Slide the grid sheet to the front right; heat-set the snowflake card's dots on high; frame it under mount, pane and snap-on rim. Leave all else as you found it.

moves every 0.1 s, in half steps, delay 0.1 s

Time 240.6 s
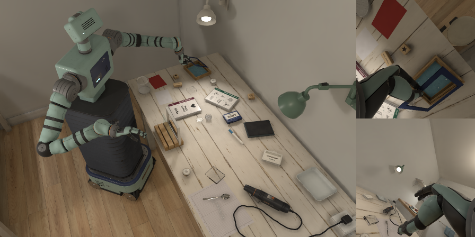C547 R425794494575564485559424471073t513497604i518582605m503582606e308796486 L491833694579552533537417541000t511467604i514457605m505463557e401799714

L496524498498502498500
L496528498
L496524500
L496516502
L496508506
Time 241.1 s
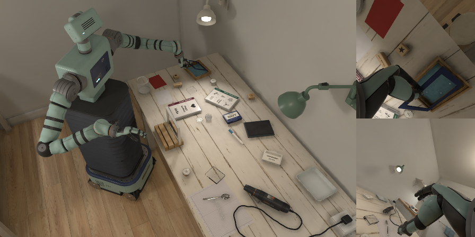C547 R425794494575564485559424471073t513497604i518582605m503582606e308796486 L490840693580552532537417542000t512467604i514457605m505463557e399802713

L494504506
L494506500506500504500
L496512494510500506500
L498518492508500504500e506512486
L494518492e498516486
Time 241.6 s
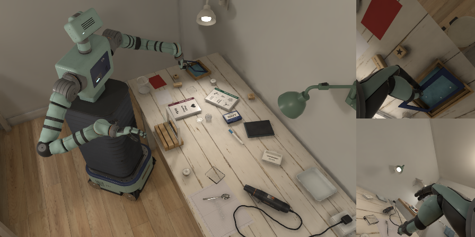C547 R425794494575564485559424471073t513497604i518582605m503582606e308796486 L490844693578552534540416538000t512467604i514457605m505463557e400803711

L492520494
L490522494
L492522496
L494522496
L496520498
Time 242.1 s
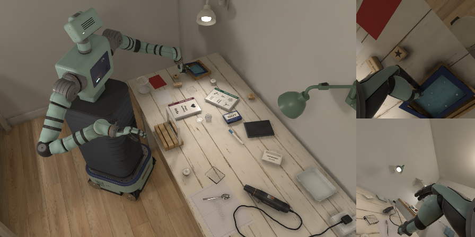C547 R425794494575564485559424471073t513497604i518582605m503582606e308796486 L488851691578552534540416537000t512468604i514457606m505463557e398806709

L496518498
L496512500
L496506500
hold
hold
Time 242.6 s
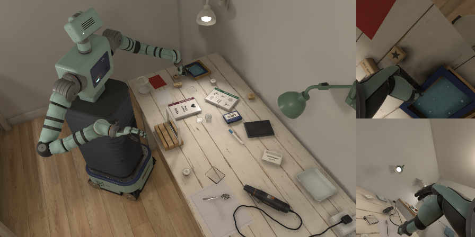C547 R425794494575564485559424471073t513497604i518582605m503582606e308796486 L488855691578552534540416537000t511468604i514456606m505463557e397807708

hold
Lt502497500i500502500
Lt499500500i500499500
Lt500501500
Lt500502500i500499500
Lt501503500i500498500
Lt501504500i500497500
Lt501506500i499492500m500500502
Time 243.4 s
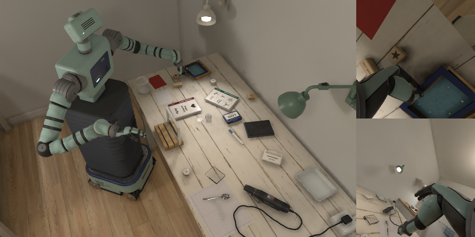C547 R425794494575564485559424471073t513497604i518582605m503582606e308796486 L488855691578552534540416537000t511470604i514454606m505463557e398807708

Lt501504500i499494500
Lt501501500m500499503
Lm500500502
L498496498502500504500m500500502
L494494496506500512500
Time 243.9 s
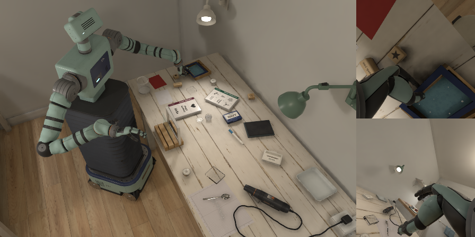C547 R425794494575564485559424471073t513497604i518582605m503582606e308796486 L488855691578553535540416537006t512474604i513447606m505463560e398807708

L490490494509500520500m500500502
L490484494509500524500
L496476498503500526500
L506466504495500524500e538482495
L524468515493500516500
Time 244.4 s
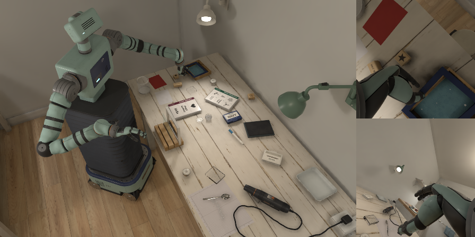C547 R425794494575564485559424471073t513497604i518582605m503582606e308796486 L486851690566566537557424533006t513473604i513447606m505463562e407803707

L543482525494500510500
L555492532496500508500
L559496534498500506500
L557498534498500504500
L549502530498500502500
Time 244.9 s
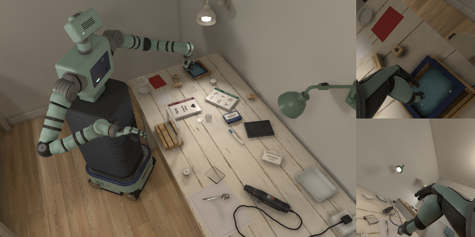C547 R425794494575564485559424471073t513497604i518582605m503582606e308796486 L500849698559573534564432537006t513473604i513447606m505463562e421798701

L541508525
L531516519500500500500
L524516515
L522508513
L522500513
